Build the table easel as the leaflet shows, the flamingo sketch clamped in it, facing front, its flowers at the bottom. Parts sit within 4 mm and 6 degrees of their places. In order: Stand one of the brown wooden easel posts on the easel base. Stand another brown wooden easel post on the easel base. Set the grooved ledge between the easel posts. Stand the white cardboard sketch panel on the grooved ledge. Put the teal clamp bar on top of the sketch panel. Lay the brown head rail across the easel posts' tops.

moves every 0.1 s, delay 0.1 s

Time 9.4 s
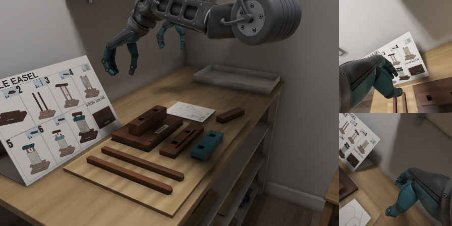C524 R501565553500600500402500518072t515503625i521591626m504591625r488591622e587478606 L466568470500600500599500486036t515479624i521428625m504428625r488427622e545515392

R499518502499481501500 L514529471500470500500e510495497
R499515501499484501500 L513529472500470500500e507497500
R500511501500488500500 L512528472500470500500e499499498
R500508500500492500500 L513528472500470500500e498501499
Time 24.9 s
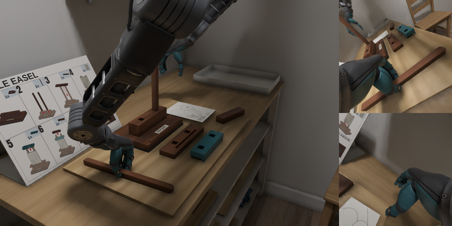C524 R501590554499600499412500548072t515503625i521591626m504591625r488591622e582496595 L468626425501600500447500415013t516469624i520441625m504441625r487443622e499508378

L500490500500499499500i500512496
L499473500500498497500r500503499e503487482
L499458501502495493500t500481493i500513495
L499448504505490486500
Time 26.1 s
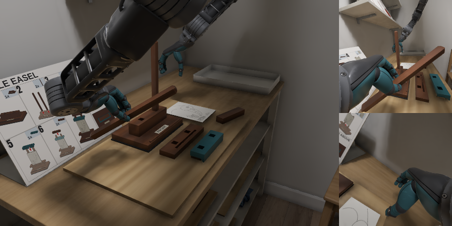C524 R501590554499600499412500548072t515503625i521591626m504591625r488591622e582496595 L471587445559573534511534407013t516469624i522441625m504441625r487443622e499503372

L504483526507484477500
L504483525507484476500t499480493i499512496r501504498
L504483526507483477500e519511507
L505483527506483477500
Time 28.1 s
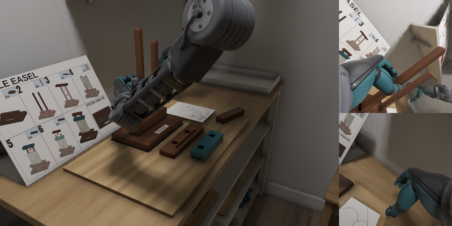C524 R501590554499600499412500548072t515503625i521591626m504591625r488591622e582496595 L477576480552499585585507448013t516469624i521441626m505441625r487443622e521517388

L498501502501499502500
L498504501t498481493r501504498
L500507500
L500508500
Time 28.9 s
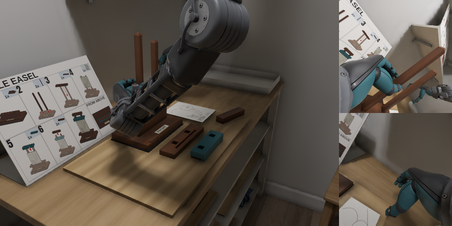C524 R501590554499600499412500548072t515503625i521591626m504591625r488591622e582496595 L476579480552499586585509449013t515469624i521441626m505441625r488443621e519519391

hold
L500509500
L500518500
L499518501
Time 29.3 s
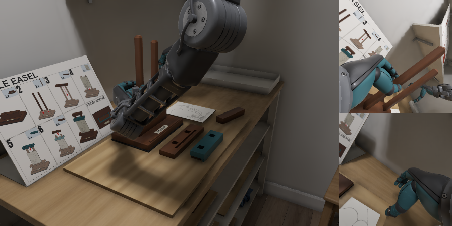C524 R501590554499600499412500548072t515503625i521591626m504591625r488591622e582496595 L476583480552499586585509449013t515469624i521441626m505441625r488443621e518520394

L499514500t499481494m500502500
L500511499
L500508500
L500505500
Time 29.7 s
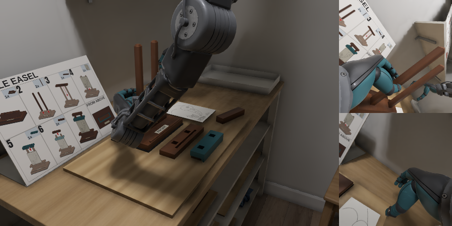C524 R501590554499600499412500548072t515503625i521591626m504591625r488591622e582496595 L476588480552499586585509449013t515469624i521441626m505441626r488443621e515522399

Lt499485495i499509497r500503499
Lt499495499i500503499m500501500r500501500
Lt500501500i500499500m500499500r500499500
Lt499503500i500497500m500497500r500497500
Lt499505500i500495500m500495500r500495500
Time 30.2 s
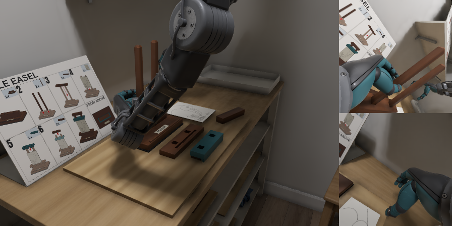C524 R501590554499600499412500548072t515503625i521591626m504591625r488591622e582496595 L476589480552499586585509449016t516470625i521439626m505440626r488442622e515522400

L500500500t499509500i500489500m500490500r500490500
Lt500505500i500492500r500490500
hold
Lt500499500
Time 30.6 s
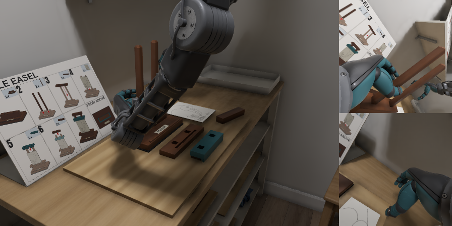C524 R501590554499600499412500548072t515503625i521591626m504591625r488591622e582496595 L476589480552499586585509449033t515478624i521429626m505430626r488431622e515522400

R500501496 L498500497
R501504482498499502500 L492500484i500501500
R503507465496498504500 L490499469t500494500i500507500m499506500r500505500
R504510450495497504500e496518483 L508500461e508495484
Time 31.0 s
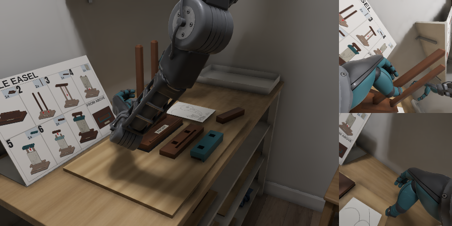C524 R501592549497600497412499547072t515503625i521591626m504591625r488591622e582499592 L474589476552499586585509449032t515476625i521430626m504430626r488430622e513521397

R506511443494496505500e494521479 L530501460t500498499i500503499m500501499r500505500
R510511440493497505500e498523475 L545501464t500493499i500505499m500503499
R514511440493499505500e501524472 L550500467t500499500i500501500m500501500
R518509440494501504500e503523470 L553501469
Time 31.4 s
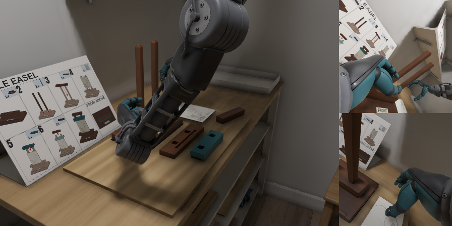C524 R504596523490599487410497543072t515503625i521591626m504591625r488591622e581509582 L487589459551499586585509449018t515469624i521437625m504435625r488435622e525517387

R523509442495502503500e505522468 L553501470i500498500
R529509445495504501500e509520467 L551501471
R532511451496505500500e510517467 L547501473
R526519461498504499500 L540501477
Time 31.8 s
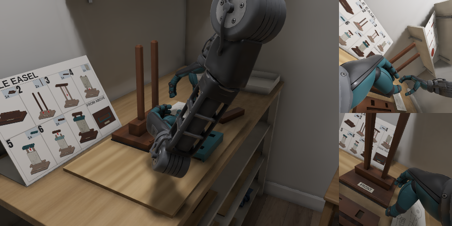C524 R515600498486597480412498548072t515503625i521591626m504591625r488591622e584517568 L510589446551499586586509449020t515471624i521436625m504435626r488436622e536512381

R516526471499503499500 L531500481
R505527483 L523500486
R500523492 L516500491
R498514498 L508500496
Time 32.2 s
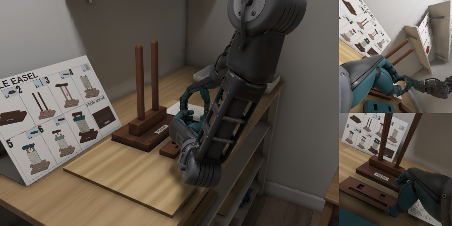C524 R521611487487597479414499551072t515503625i521591626m504591625r488591622e584522556 L523589438551499586586509449020t515471624i521436625m504435626r488436622e540509380

R499506499
hold
hold
R500501500
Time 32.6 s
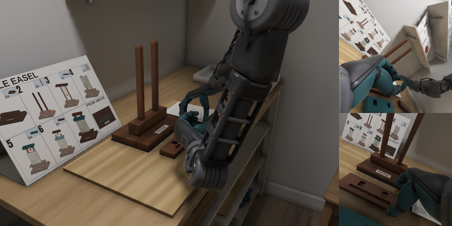C524 R520613487487597479414499551072t515503625i521591626m504591625r488591622e584522555 L524589438551498586586509449020t515471624i521436625m504435626r488436622e540509380

R499508499499500500500
R498514497 L500500500500500501500
R497517496e492503489
R498517496t500504500i500497500m500494500r500494500e491503489
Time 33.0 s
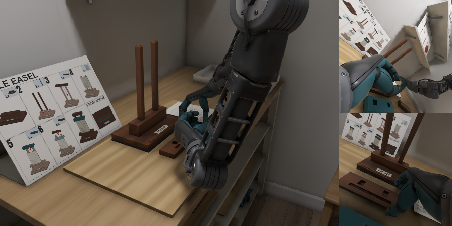C524 R520617486487597478414499551072t515503625i521591626m504591625r488591622e582523552 L524589438551499586586509449020t515471624i521436625m504435626r488436622e540509380

R497516497t500510500i500491500m500488500r500488500
R498514497i500491500m500488500r500488500
R499508498t500509500i500491500m500488500r500488500
Rt500498500i500489500m500501500r500488500
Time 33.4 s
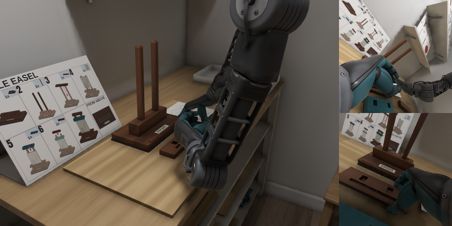C524 R518624485487597479414499551055t515511625i521582626m504580626r488580622e580524548 L524589438551499586586509449020t515471624i521436625m504435626r488436622e540509380

Rt500497499i500488499r500501500
Rt501515498i500494498m500495498r500498499
Rt502536493i500489497m500488497r500496499
Rt503548487i499481495m500485497r500494499
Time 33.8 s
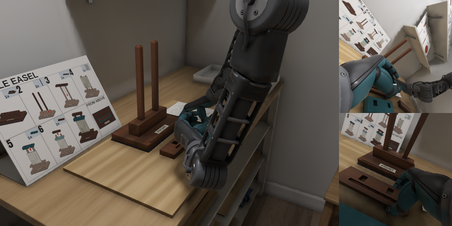C524 R519624485486597479414499551052t515511624i521577625m504577625r488578622e580524548 L524589438551499586586509449020t515471624i521436625m504435626r488436622e540509380

Rt503543488i499477495
Rt503544486i499474493m501483496
R500498500r500493499
R500484500
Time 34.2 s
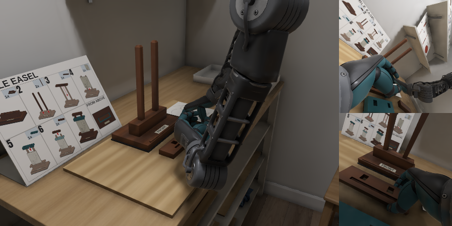C524 R519624485487597479414499551050t516513624i521577625m504577625r487577622e580524548 L524589438551499586586509449020t515471624i521436625m504435626r488436622e540509380

R498466500
R495452503499500500500e506493527
R492444505e504491529
R488441507499500501500e503490527
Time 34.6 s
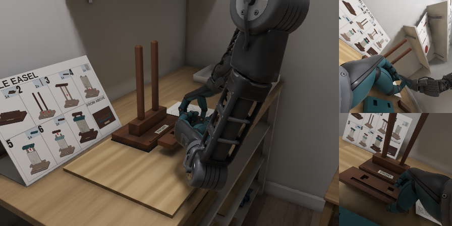C524 R518608485487597478414500551050t517513625i520577625m504577625r487577621e583521558 L524589438551499586586509449020t515471624i521436625m504435626r488436622e540509380

R487441507498500501500e501491524
R485441508498500501500e499491522
R486441509498500501500t501544486r501494499e498491519
R486441508498500501500e496492516
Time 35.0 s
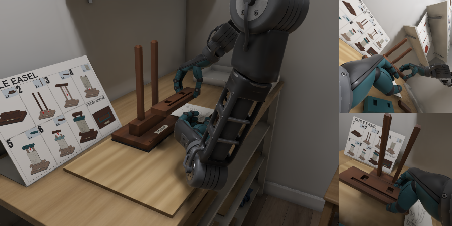C524 R512582489486596476414500551049t517513625i520577625m504577625r487577621e583517568 L524589438551499586586509449020t515471624i521436625m504435626r488436622e540509380

R486442508498500501500e494493514
R486441508e491494511
R486442508499500501500e489495509
R484446509498500501500e486495507
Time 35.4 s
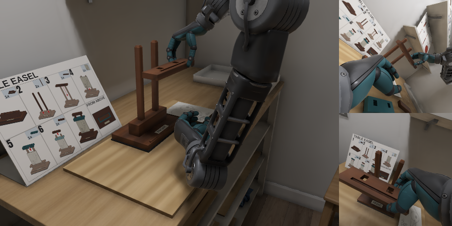C524 R506556493485595474414500551050t516513625i520577625m504577625r488577621e579514573 L524589438551499586586509449020t515471624i521436625m504435626r488436622e540509380

R481454510t500544486e484495506
R476469514499500501500e484495506
R472483516e486494508
R474494516e490494508
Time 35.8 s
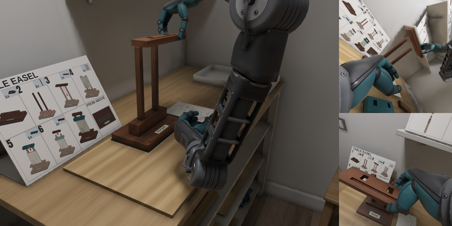C524 R497539498484595472414500551050t516513625i520577625m504577625r488577621e572512576 L524589438551499586586509449020t515471624i521436625m504435626r488436622e540510379

R479500513e493494506 L500500500
R487503508
R494501504
hold
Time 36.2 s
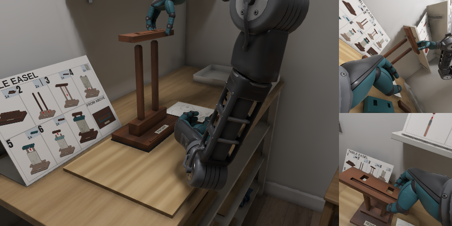C524 R489539503484595472414500551050t516513625i520577625m504577625r488577621e570511578 L524589438551499586586509449020t515471624i521436625m504435626r488436622e540509380

R500500500
hold
Rt499544486i500474494
hold
R501502499502498500500
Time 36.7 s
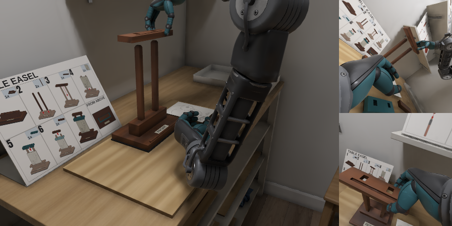C524 R489539503483595472414500551050t515512624i521577625m504577625r488577621e570511578 L524589438551499586586509449020t515471624i521436625m504435626r488436622e540509380

R501505498504497499500
R501507499
R500508500501499500500
R500508500t503545486i500476494m500483495r500494499
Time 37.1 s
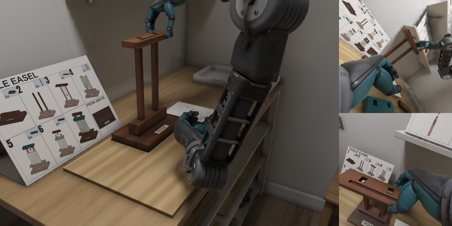C524 R490541502485596475412499548050t513512624i521576626m504577625r488577621e570511577 L524589438551499586586509449020t515471624i521436625m504435626r488436622e540509380

R500507500
R501505500
hold
hold
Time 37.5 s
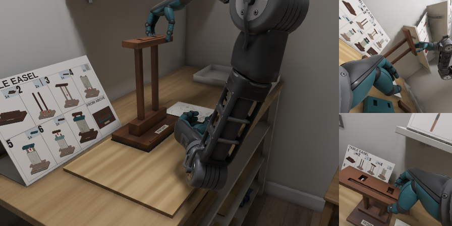C524 R490544502485596475412499548050t513512624i522576626m504577625r488578622e571511577 L524589438551499586586509449020t515471624i521436625m504435626r488436622e540509380

hold
R498498500t504545486
R497497501
R499497501
R502499501
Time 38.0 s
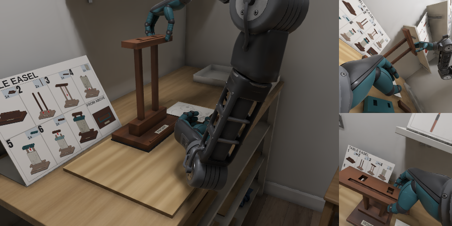C524 R489543502485596475412499548050t514512624i522576626m504577625r488577621e570511577 L524589438551499586586509449020t515471624i521436625m504435626r488436622e540509380

R503500500
R503500499
R502499497
R500500497t505545486i498476494
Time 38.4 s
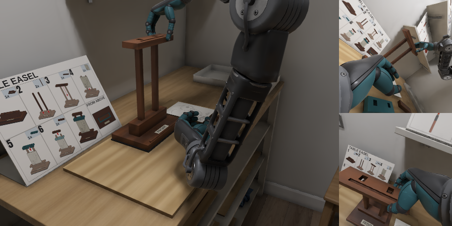C524 R490543502485596475412499548050t514512624i522576626m504577625r488577621e571511577 L524589438551499586586509449020t515471624i521436625m504435626r488436622e540509380

R498500497
R498500498
R497500500
R497500501
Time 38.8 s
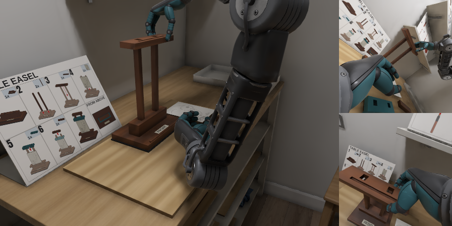C524 R490543501485596475412499548050t516512625i520577626m503576625r487576621e570511576 L524589438551499586586509449020t515471624i521436625m504435626r488436622e540509380

R498500503
R499500503
R501499501
R502499499t501546486
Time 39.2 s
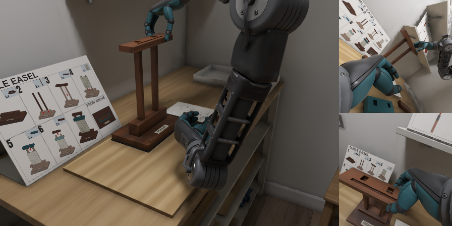C524 R489543502485596476412499548050t516512625i520577626m503576625r487576621e570511577 L524589438551499586586509449020t515471624i521436625m504435626r488436622e540509380

R502502499
R501504500
Re498498502
hold
